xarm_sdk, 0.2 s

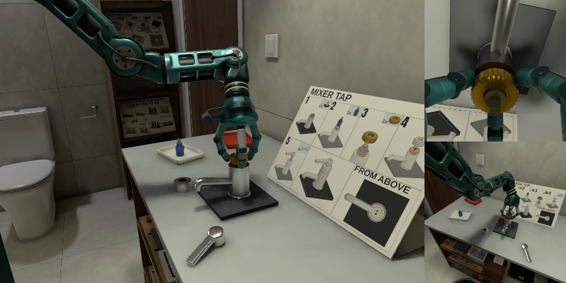R 437 -326 937, 1 0 -100, 65 76 1, 47, tips 0 -32 152, 29 16 152, -27 15 152. Camera -126 -830 1229, 65 70 -31, 72 -69 -4
arm.set_servo_cartesian([437.0, -326.3, 937.1, 179.6, 0.4, 139.2])
arm.set_gripper_position(272)
arm.move_thumb(0.0, -32.2, 152.4)
arm.move_index(28.6, 16.5, 152.3)
arm.move_middle(-26.6, 15.3, 152.4)

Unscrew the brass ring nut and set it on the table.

arm.set_servo_cartesian([435.7, -326.9, 938.2, 180.1, -0.1, 119.7])
arm.set_gripper_position(173)
arm.move_thumb(0.0, -28.8, 152.0)
arm.move_index(25.1, 14.5, 151.8)
arm.move_middle(-23.7, 13.7, 152.2)
